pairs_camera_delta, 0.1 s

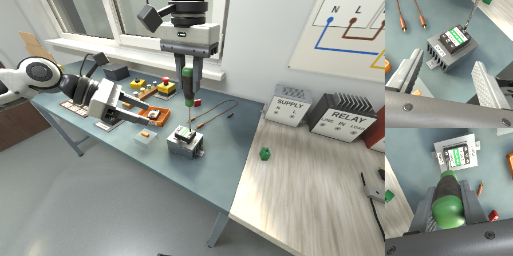R -8 -105 339, 0 74 67, -88 -33 36, 29. L -138 -43 397, 79 30 54, 24 65 -72, 64. Base. Head 6 42. Camera 398, 0 -74 -67

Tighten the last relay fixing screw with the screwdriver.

R: position x=+1 y=+0 z=-1 rotation rx=+0.1 ry=-21.9 rz=-19.7 grip=-10 | L: position x=+0 y=+0 z=+0
